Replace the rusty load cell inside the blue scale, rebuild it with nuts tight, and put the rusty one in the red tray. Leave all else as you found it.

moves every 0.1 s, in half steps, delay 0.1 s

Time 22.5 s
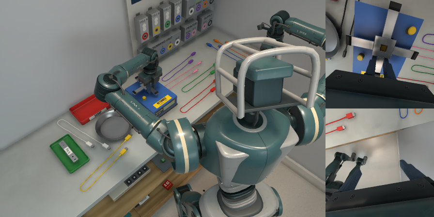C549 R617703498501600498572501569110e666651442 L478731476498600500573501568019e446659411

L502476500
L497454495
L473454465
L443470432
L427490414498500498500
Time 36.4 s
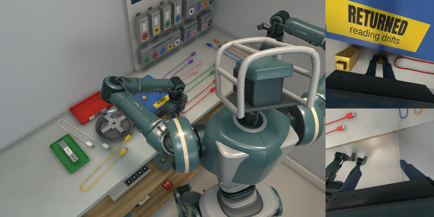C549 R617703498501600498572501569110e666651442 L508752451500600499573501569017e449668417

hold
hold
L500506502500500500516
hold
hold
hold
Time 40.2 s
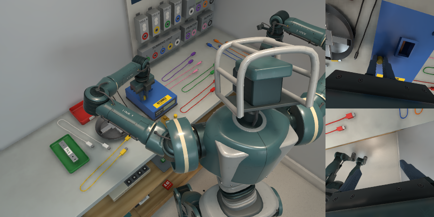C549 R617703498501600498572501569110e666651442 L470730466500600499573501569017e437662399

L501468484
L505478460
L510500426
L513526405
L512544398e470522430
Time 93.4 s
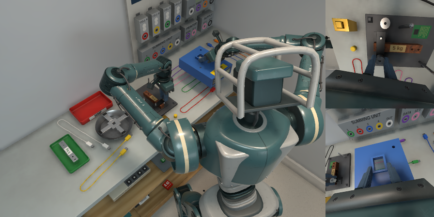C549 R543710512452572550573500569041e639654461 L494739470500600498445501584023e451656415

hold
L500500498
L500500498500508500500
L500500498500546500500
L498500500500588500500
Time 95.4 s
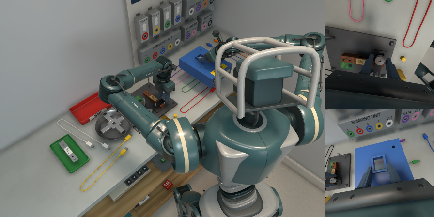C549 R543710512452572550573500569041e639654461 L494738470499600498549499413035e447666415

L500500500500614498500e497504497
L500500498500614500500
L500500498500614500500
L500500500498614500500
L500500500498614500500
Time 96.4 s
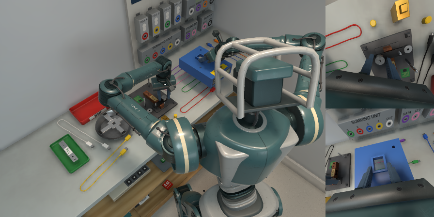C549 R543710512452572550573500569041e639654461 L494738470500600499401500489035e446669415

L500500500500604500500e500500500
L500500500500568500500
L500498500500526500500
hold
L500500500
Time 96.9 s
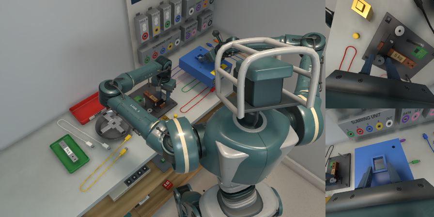C549 R543710512452572550573500569041e639654461 L494738470500600499412500548035e446670415

L500500500500500500465
hold
hold
L500500500
L500500500500492500500
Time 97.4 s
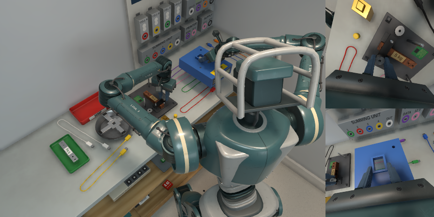C549 R543710512452572550573500569041e639654461 L494738470500600498412501548025e446670415

L500500500500454500500
L500500500500412500500
L500500500500392500500
L500500500500388500500e502490500
L500500500502386502500
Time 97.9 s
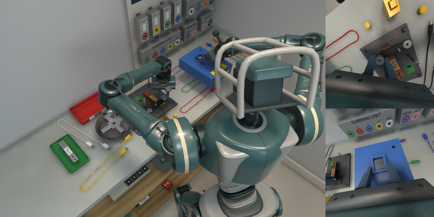C549 R543710512452572550573500569041e639654461 L494738470500600499403500477025e446669414

L500500500502386502500
L500500500500386500500
L500500500500386500500e502492500
L502500500500386502500
L502500500500386502500
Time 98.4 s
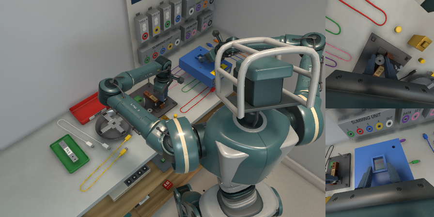C549 R543710512452572550573500569041e639654461 L494738470500600499470499404025e446667414

L502500500500386500500e505488503
L502498500500386500500
L502498502500388502500
L502498502500388500500
L502498502502386500500
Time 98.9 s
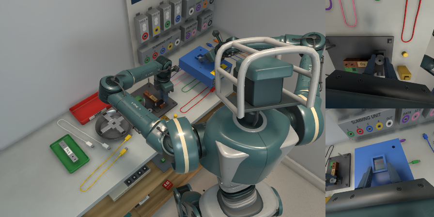C549 R543710512452572550573500569041e639654461 L494738470499600498567499426025e447665415

L502498502502388500500e506486501
L502498502502388500500
L502498502502386502500
L502498502502386502500
L501498504502386502500e506484501
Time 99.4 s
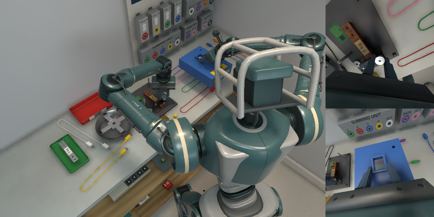C549 R543710512452572550573500569041e639654461 L494738470500600498600500509025e448663415

L499498504502386502500
L500498502502386502500
L500498502500388502500
L500498502500386502500e510480502
L500498502500386502500
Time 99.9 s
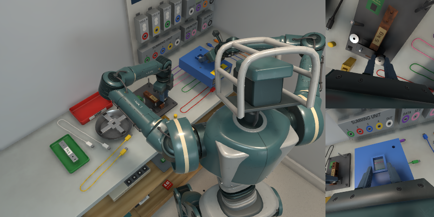C549 R543710512452572550573500569041e639654461 L494738470500600498544501590025e449660415

L500498502500386502500
L500498502500388502500
L500498502500394502500
L500498502500432502500
L500498502500474500500
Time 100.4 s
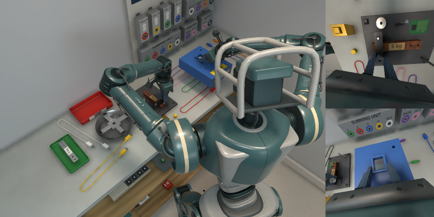C549 R543710512452572550573500569041e639654461 L494738470500600499450501586025e451656415

hold
L500498502500500500500
L500498502500500500511
hold
hold
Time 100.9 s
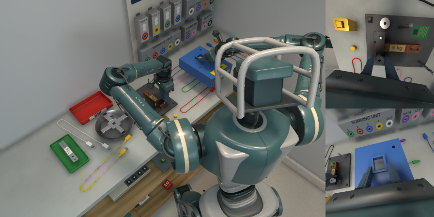C549 R543710512452572550573500569041e639654461 L494738470500600499445501583034e451656415

L500500498
L500500498500508500500
L500500498500548500500
L500500500500588500500
L500500500500610500500e496512501
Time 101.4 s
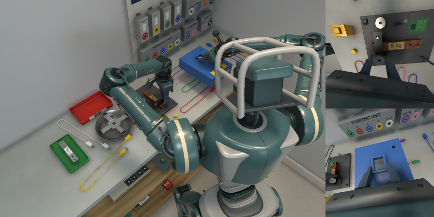C549 R543710512452572550573500569041e639654461 L494738470500600499475501597035e450657415

L498500500500612500500
L500500498498614500500
L500500500498614500500
L500500500500614500500e496510499
L500500500500614498500
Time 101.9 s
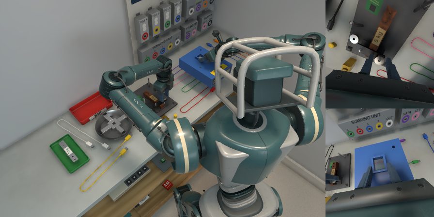C549 R543710512452572550573500569041e639654461 L494738470499600498562502578035e449660415

L500500500500614498500
L498500500500612500500
L498500500500614500500e498504500
L500500500500614500500
L502500500500614498500
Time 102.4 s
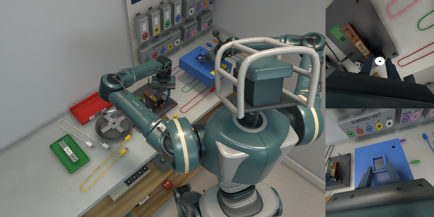C549 R543710512452572550573500569041e639654461 L494738470499600498599501486035e448663415

L500500498498614498500
L500500500498614500500
L500500500500614500500e498506500
L500500500500614500500
L500500500500612500500
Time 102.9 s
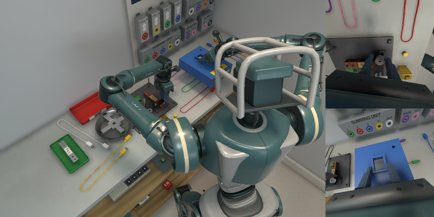C549 R543710512452572550573500569041e639654461 L494738470499600499539499408035e447666415

L500500500500614498500
L500500500500614498500e497504497
L500500500500614500500
L500500500500612500500
L500500498498612500500
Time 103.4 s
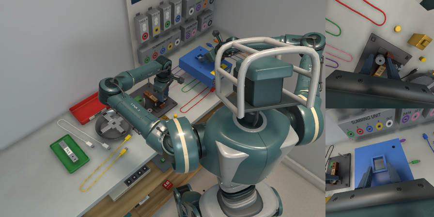C549 R543710512452572550573500569041e639654461 L494738470500600499432499426035e446668414

L500500500498612500500
L500500500500614500500e500502500
L500500500500606500500
L500498498500566500500
L500500498500526500500
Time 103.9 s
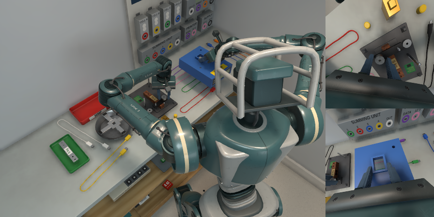C549 R543710512452572550573500569041e639654461 L494738470500600499400500507035e446670414

L500500500
hold
L500500500500498500465
hold
hold
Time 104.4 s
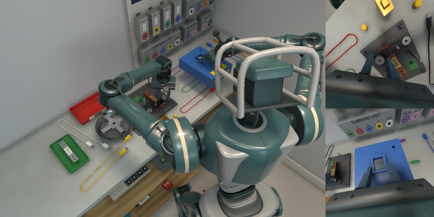C549 R543710512452572550573500569041e639654461 L494738470500600499400500509025e446670414

hold
L500500500500494500500
L500500500500456500500
L500500500500414500500
L500500500500392500500e502490500
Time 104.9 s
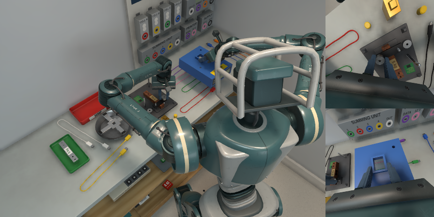C549 R543710512452572550573500569041e639654461 L494738470500600499402500478023e446670414

L500500500500388500500
L500500500500390500500
L502500500500388500500
L502500500502390500500e504488501
L502498500502390500500
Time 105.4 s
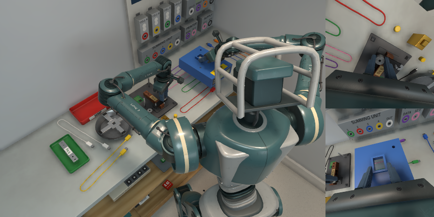C549 R543710512452572550573500569041e639654461 L494738470500600499458499409023e446668414

L502498500500390500500
L502498502500388500500
L502498502502390500500
L502498502502394500500e504488501
L502496502500434500500
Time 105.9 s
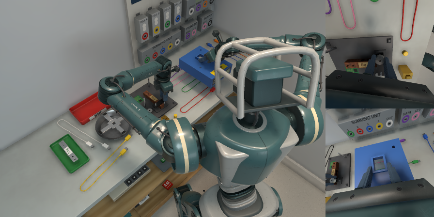C549 R543710512452572550573500569041e639654461 L494738470500600499554500416023e447666414

L502492502500474500500
hold
hold
hold
L502474502
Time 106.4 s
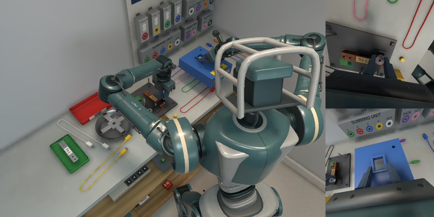C549 R543710512452572550573500569041e639654461 L494737470499600499570500429023e447665415

L503454505
L515456524502502498500
L528482541500504498500
L526524540500504500500
L517562526
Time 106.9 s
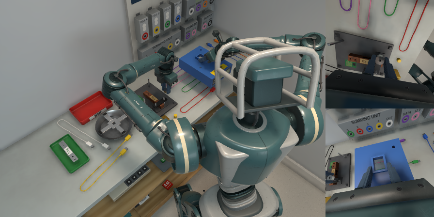C549 R543710512452572550573500569041e639654461 L498730476500600499569499428023e450662417

L506576510
L502570502
L500552500
L498534500e503510505
L498516498
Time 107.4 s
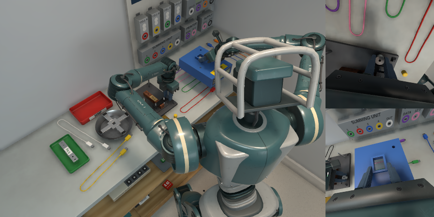C549 R543710512452572550573500569041e639654461 L499748478500600499569500427023e454671422

hold
hold
hold
L500506498500502500512
hold
hold
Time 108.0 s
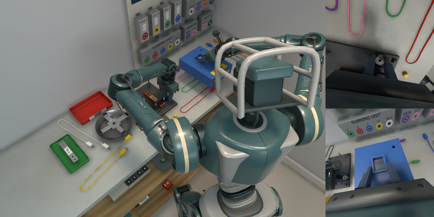C549 R543710512452572550573500569041e639654461 L499748478500600500568500427033e454671422

hold
L500496500
L500476500
L498452500
L492430490
